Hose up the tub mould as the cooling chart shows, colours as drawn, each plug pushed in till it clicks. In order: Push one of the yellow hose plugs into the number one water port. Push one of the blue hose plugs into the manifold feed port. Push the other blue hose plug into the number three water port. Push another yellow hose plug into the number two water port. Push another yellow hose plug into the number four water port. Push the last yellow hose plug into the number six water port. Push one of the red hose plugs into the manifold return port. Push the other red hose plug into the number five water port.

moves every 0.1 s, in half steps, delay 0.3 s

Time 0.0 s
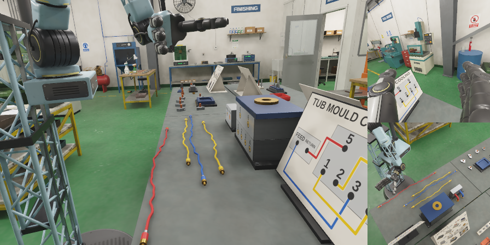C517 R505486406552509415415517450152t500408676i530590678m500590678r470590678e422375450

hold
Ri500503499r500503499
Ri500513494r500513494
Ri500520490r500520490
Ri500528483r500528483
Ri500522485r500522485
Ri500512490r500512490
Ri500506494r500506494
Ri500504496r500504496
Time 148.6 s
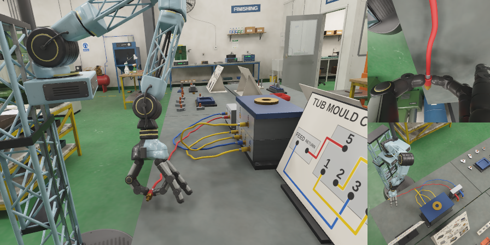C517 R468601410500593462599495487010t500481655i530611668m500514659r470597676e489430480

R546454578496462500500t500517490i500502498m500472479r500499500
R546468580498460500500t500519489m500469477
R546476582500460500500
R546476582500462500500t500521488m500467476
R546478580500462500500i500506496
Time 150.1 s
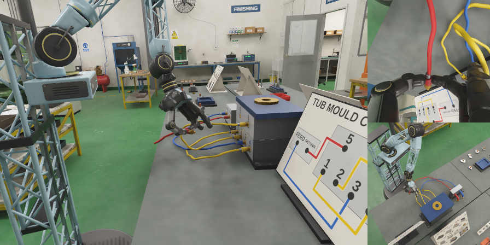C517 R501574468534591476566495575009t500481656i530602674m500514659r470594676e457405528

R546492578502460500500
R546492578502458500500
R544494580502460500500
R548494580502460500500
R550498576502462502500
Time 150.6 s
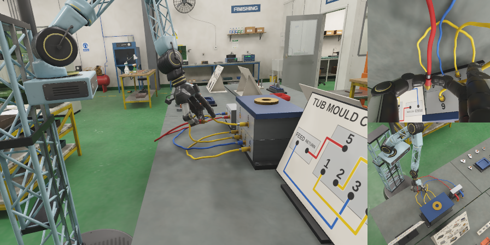C517 R513572489540591489536496593009t500481656i530602674m500514659r470593677e453402529

R551502566502468504500
R551506556502472506500e532502450
R546506550504474506500e537502436
R540508538504482506500e540502424
R533508522502490506500
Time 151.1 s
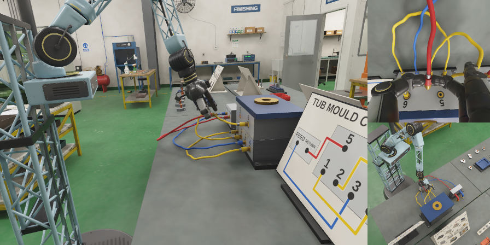C517 R526572508539592502505496600009t500481656i530592679m500514659r470594677e457402522

R529510517502494508500
R527510517502494508500
R529512513502496506500
R527514511502498506500
R520514509502498508500
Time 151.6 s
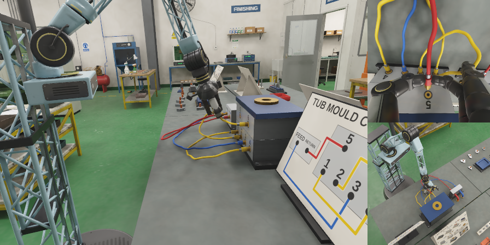C517 R536574514533594506493496600009t500481656i530590681m500514659r470594677e467403502

R512508505
R504504504
hold
hold
hold
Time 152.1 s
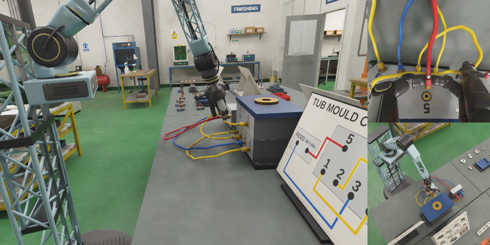C517 R542576515529596507491496600009t500481656i530591680m500514659r470594677e474407487

hold
hold
R506500508502504500500
R516496507
R522494507502504500500
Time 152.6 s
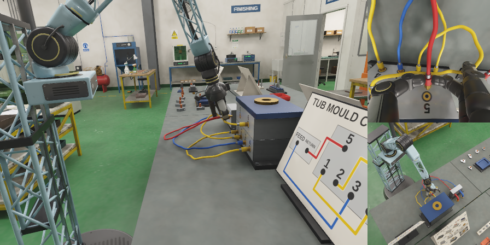C517 R542577515529595507491496599009t500481656i530591680m500514659r470594677e474408487

R524496505502504502500
R524498507502504502500
R522500505
R514504505502502500500
R510506508
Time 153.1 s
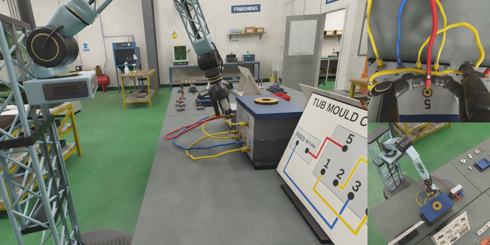C517 R547575515529595507493495600009t500481656i530592680m500514659r470594677e476410481

R508506508
R508504506
R506502506
R508500506
R508500506
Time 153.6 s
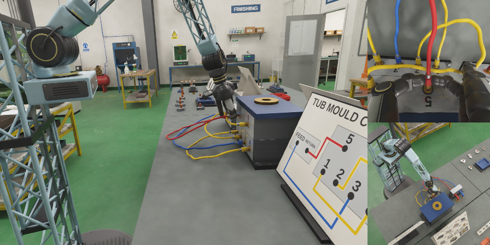C517 R551576515529595507493495600009t500481656i530592679m500514659r470594677e478412479

R510500506502500500500
R510500506
R510500506502500500500
R508500506
hold
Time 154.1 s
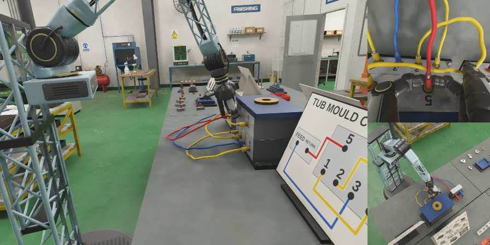C517 R553576515529595508492494600009t500481656i530592679m500514659r470594677e479413478

hold
hold
R502500506t500519490i500517490m500468478r500504498
R498500506500502500500t500510495i500525485m500482489r500514493
R496502506t500500501i500531479m500499498r500521488
R494502506500502498500t500496501i500528481m500506500r500523486
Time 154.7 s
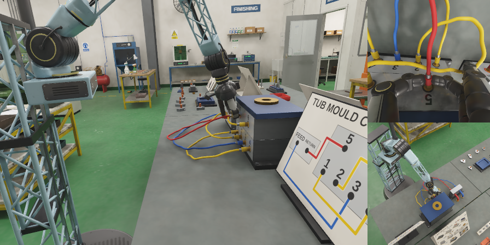C517 R553576515529595508492494599009t500481656i530593679m500514660r470594676e479413477

R492506506502504496500t500496502i500528480r500519487
R490506510502504494500t500496502i500528478m500504500
R491502512502504492500t500498501i500529476r500505496
R489504515502504492500i500529475r500503497
R485508517502504494500i500528474r500502498
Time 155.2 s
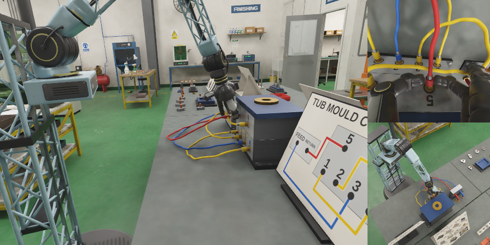C517 R552577515532594508492495600020t500478658i530605672m500521660r470622659e477411484

R487506517502504494500i500529473m500499500
R491500516502504492500i500527473m500498500
R487502517500504492500i500526472e468512622
R483506513500506490500i500520476e466520628
R488502509499504488500e462524622
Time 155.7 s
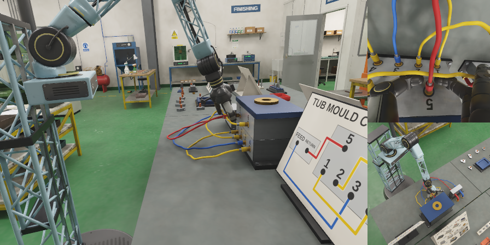C517 R550578516539591509492493599021t500477658i530626656m500521660r470625657e472410506

R496494506499504488500i500513483e468518592
Rt500501500i500511485
Ri500509487
Ri500508488
Ri500507489
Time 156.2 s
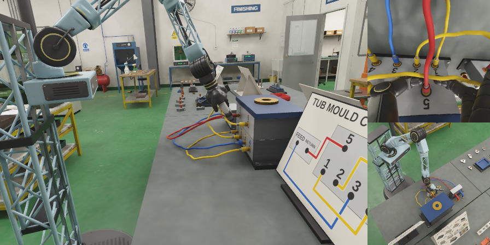C517 R548578516546588509493494600020t500477658i530630651m500520660r470625657e466414528

Ri500507489
Ri500508488
Ri500509487
Ri500509487
Ri500509487
Ri500509487
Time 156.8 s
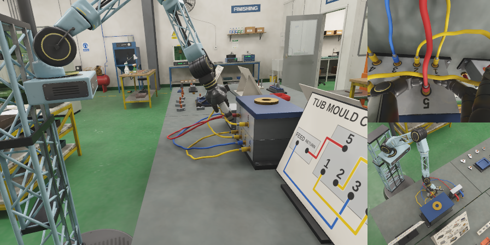C517 R548578516546588508493495600019t500478658i530628653m500520660r470625657e465414529

Ri500509487
R498496504t500502500i500503496m500498500
R498492502t500505500i500498502m500495500
R500488500i500498502m500495500
Rt500499499i500501499m500495500
R502494502m500495500
Rm500495500
R502500502m500495500
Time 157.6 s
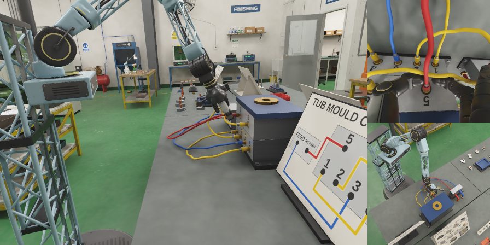C517 R548576516546588508493494600012t500480659i530620661m500515660r470625657e465413528

R500502502m500495500e498506510
R500504504t500501500m500495500e499508512
R502506506m500495500e500508508
R502506506t500507497i500505496m500492495r500498501e504506504
R506504506t500517492i500502498m500480485r500494505e504504500
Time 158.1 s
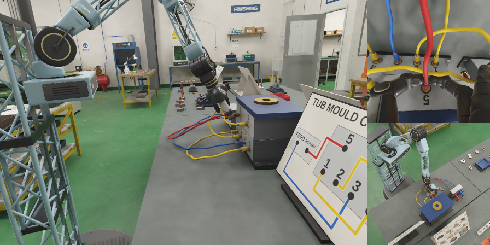C517 R549577517546588508493495600008t500478658i530619662m500509660r470625657e464414529

R508500506t500524486i500498501m500470475r500493506e504500496
R512496505t500523486i500495504m500470475r500492506e504498490
R516492505i500492505m500472477r500492506e505496486
R520484505t500520489i500492505m500474478r500492506e503490482
R524484507t500520489i500495503r500492505e505490478
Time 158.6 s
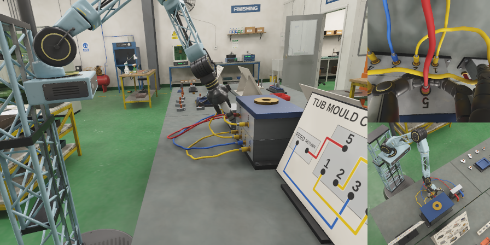C517 R550579517546589508494494600000t500485655i530613666m500500656r470618663e466416529

R524484507i500494503m500473477r500492505e505488474
R526484507t500521488i500495503m500472476r500492505e507488470
Ri500496502r500492505e507486468
Ri500497501r500492504
Rm500471475r500494503
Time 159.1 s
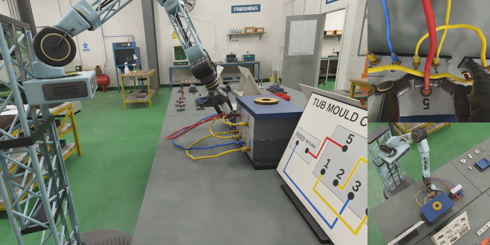C517 R550579517547588508494494600000t500485656i530600674m500501658r470606671e466416530

Ri500498501r500495502
R524486507i500499500m500472476
R514488505t500513492i500508496m500484486r500506497
R506488504t500500499i500520488m500505498r500517490
R504490502t500492501i500523486m500519501r500525484
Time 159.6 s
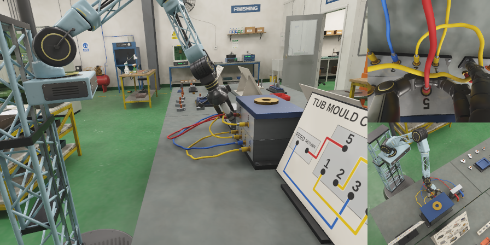C517 R550579517547588508494494600000t500486656i530595676m500501658r470596675e465417532

R504490502500500502500t500490501i500522485m500522502r500522485
Rt500490501i500520484m500521502r500513490
Rt500493501i500518484m500510501
Rt500497500i500515486m500502500r500501498
Rt500501500i500512487m500498500r500504497
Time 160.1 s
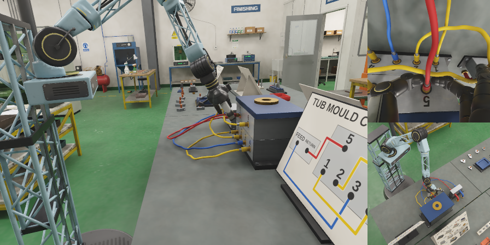C517 R551577516547588508493494600021t500477658i530618663m500521660r470624658e465415530

Ri500511489m500497500
Rr500504496
Rr500501499
Rt500501500
R498498506t500501500i500502498m500498500
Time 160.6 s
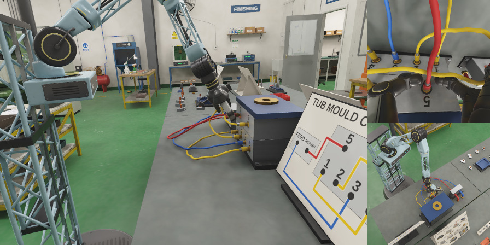C517 R551577516547588508493494600023t500476658i530627654m500522660r470625656e465415529

R494494504t500501499i500498502r500499501
R490488504t500505498i500493506m500492497r500495504
R488486503t500501500i500501500m500499500r500499500
R490490502t500504499i500499500m500494498r500497503
R494494502t500500501i500508494m500503502r500503497
Ri500509492
Ri500511491
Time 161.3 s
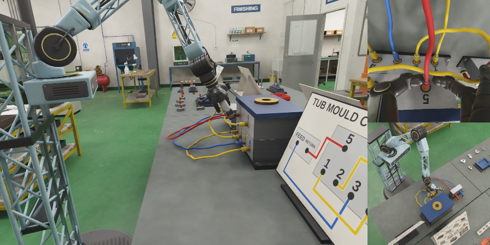C517 R549575517547588508493494600016t500478657i530618662m500517659r470622659e464413529

Ri500508493m500498500
R498500502i500505496m500495500
hold
Rm500495500
Rm500495500
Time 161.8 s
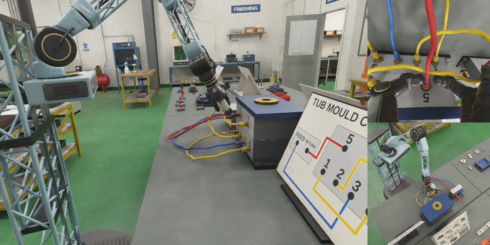C517 R549575516547588508493495600017t500478658i530621660m500518660r470620661e463412529

Rm500495500
Rm500495500
Rm500495500
Rt500506497i500503497m500493496r500505496
Rt500515492i500500499m500480486r500502499
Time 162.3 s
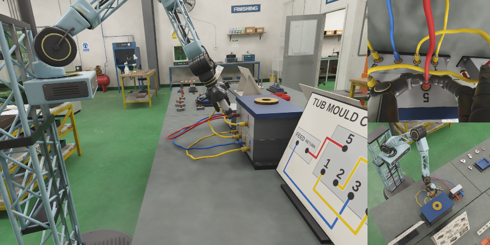C517 R549575516547588508493495600009t500478658i530620661m500511660r470619662e463412529

Rt500523487i500496503m500470476r500497502
Rt500524485i500492505m500468473r500492506
Rt500523486i500492505m500468474r500492506
Rt500523486i500492505r500492506
Ri500492505r500492505
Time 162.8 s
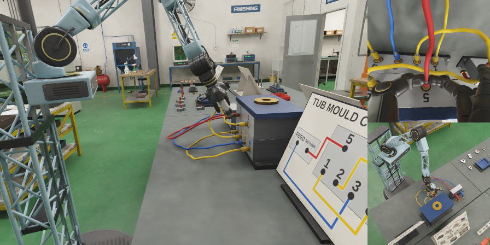C517 R549575517547588508493495600003t500481657i530612667m500508659r470617663e463412529

Ri500492504m500467474r500492505
Ri500492504r500492505
R502504500t500523485r500492505
R504508500
R506508502
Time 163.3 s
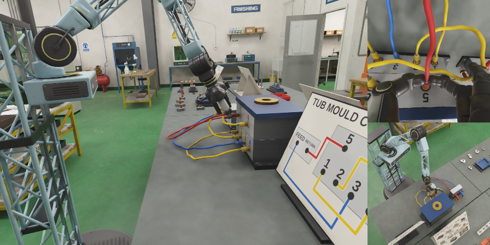C517 R548575517547588508493494600003t500482657i530597675m500508660r470604672e463412529

R506508502
hold
hold
R506502498
hold
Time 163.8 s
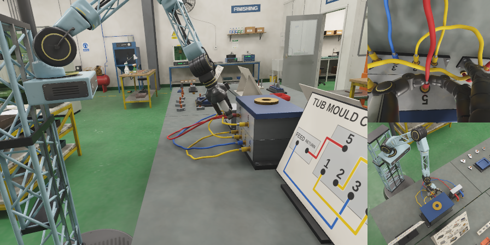C517 R549576517547588508494494600003t500482657i530595676m500508659r470600675e464414530

hold
hold
R506502498
R508504496
R512502495
R514500495
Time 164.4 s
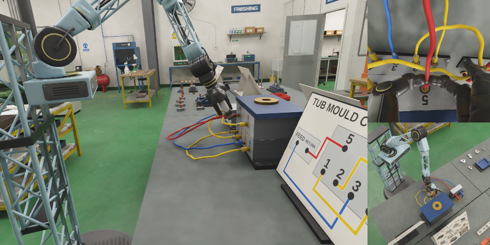C517 R549577517547588508494494600003t500482657i530595676m500508659r470599675e464414531

R516498497
R520500499
R524500499
R524500499
R522498499
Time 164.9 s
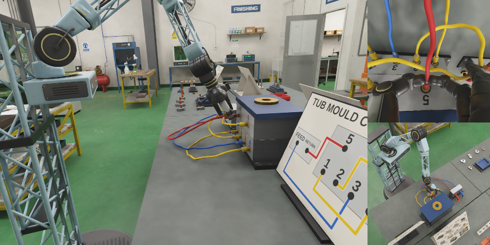C517 R550576517547588508494495600003t500482657i530595676m500508659r470599675e465414530

R524498499
hold
R524498499
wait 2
R512500499t500520488i500503499m500470477r500502498
R500502502t500510494i500514492m500485489r500512493
